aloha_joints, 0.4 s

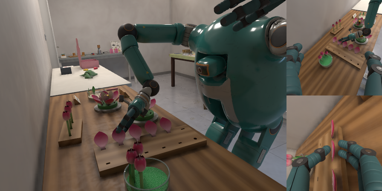R joints 114 39 -125 114 -6 -60 -85, 557 -2 833, 79 42 -46, -4 -70 -71, 15, tips 0 -16 146, 12 16 147, -12 15 147. L joints 34 69 47 119 -66 93 -106, 392 315 1175, 51 -70 -50, -84 -52 -13, 126, tips 0 75 145, 12 -74 147, -12 -74 147. Torso joints 428. Base. Camera 716 597 1159, -38 -87 -31, -91 42 -6
[0.600, 1.210, 0.818, 2.080, -1.150, 1.623, -1.855, 1.00, 0.000, 0.075, 0.145, 0.012, -0.074, 0.147, -0.012, -0.074, 0.147, 1.997, 0.685, -2.182, 1.997, -0.101, -1.052, -1.486, 0.12, 0.000, -0.016, 0.146, 0.012, 0.016, 0.147, -0.012, 0.015, 0.147, 0.428, 0.000, 0.000, 0.000]

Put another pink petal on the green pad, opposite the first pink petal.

[0.600, 1.210, 0.818, 2.080, -1.150, 1.622, -1.855, 1.00, 0.000, 0.075, 0.145, 0.012, -0.074, 0.147, -0.012, -0.074, 0.147, 1.997, 0.685, -2.182, 1.998, -0.102, -1.052, -1.486, 0.01, 0.000, -0.009, 0.146, 0.012, 0.010, 0.147, -0.012, 0.009, 0.147, 0.428, 0.000, 0.000, 0.000]
